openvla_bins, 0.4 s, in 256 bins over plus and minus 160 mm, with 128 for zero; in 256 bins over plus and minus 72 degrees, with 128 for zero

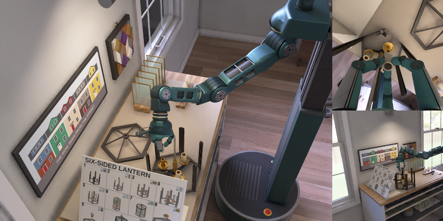R -19 147 1373, 3 70 72, 9 -72 69, 19, tips 0 -17 152, 17 10 152, -15 9 152. Base. Camera 2116, -3 -70 -71

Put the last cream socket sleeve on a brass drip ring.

129 137 137 128 128 128 7 128 128 128 128 128 128 128 128 128 128 128 128
